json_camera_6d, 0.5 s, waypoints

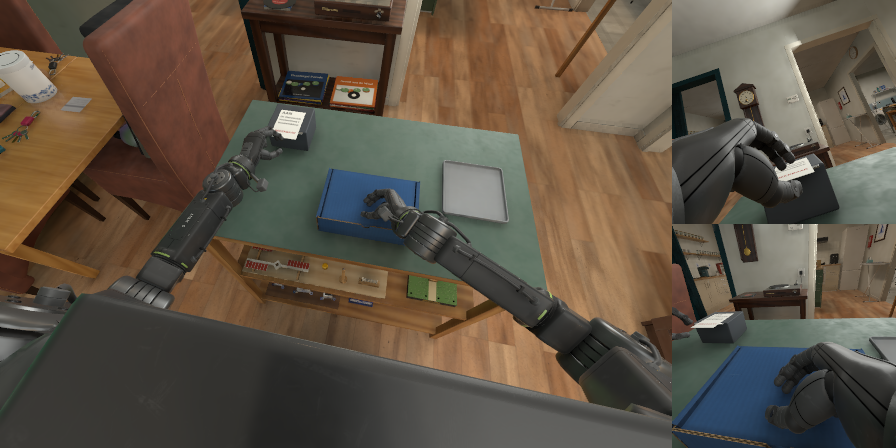R 74 -39 649, -66 13 74, 35 -82 46, 22, tips 12 22 104, 20 56 105, 6 57 106, -8 34 56, -18 32 50. L -154 -212 731, 52 -24 82, 2 96 27, 19, tips 12 -23 105, 20 -54 105, 6 -55 105, -8 -34 56, -18 -33 50. Base. Camera 628, 0 -50 -87
{"right": {"position": [0.074, -0.039, 0.649], "rotation": [-0.662, -0.563, -0.495, 0.352, -0.817, 0.457], "gripper": 0.022, "thumb": [0.012, 0.022, 0.104], "index": [0.020, 0.056, 0.105], "middle": [0.006, 0.057, 0.106], "ring": [-0.008, 0.034, 0.056], "little": [-0.018, 0.032, 0.050]}, "left": {"position": [-0.154, -0.212, 0.731], "rotation": [0.852, 0.121, -0.510, 0.025, 0.963, 0.270], "gripper": 0.019, "thumb": [0.012, -0.023, 0.105], "index": [0.020, -0.054, 0.105], "middle": [0.006, -0.055, 0.105], "ring": [-0.008, -0.034, 0.056], "little": [-0.018, -0.033, 0.050]}, "base": [0.000, 0.000, 0.000]}

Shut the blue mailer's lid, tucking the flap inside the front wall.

{"right": {"position": [0.073, -0.036, 0.652], "rotation": [-0.661, -0.568, -0.490, 0.352, -0.811, 0.466], "gripper": 0.020, "thumb": [0.012, 0.022, 0.105], "index": [0.020, 0.057, 0.105], "middle": [0.004, 0.052, 0.104], "ring": [-0.008, 0.034, 0.055], "little": [-0.018, 0.032, 0.050]}, "left": {"position": [-0.164, -0.232, 0.760], "rotation": [0.871, 0.270, -0.409, -0.123, 0.928, 0.351], "gripper": 0.019, "thumb": [0.012, -0.023, 0.105], "index": [0.020, -0.054, 0.105], "middle": [0.006, -0.056, 0.106], "ring": [-0.008, -0.034, 0.056], "little": [-0.017, -0.033, 0.050]}, "base": [0.000, 0.000, 0.000]}
